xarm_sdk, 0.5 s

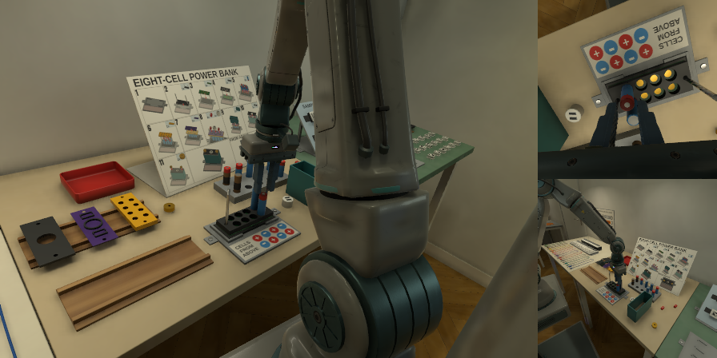R 451 -162 900, 0 0 -100, 12 99 0, 23. Camera -67 250 1282, 68 -55 -48, -58 -81 12
arm.set_servo_cartesian([451.1, -161.6, 900.3, 180.0, 0.1, 172.9])
arm.set_gripper_position(178)

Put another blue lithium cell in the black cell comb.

arm.set_servo_cartesian([494.1, -171.3, 961.0, 179.8, 0.0, 161.4])
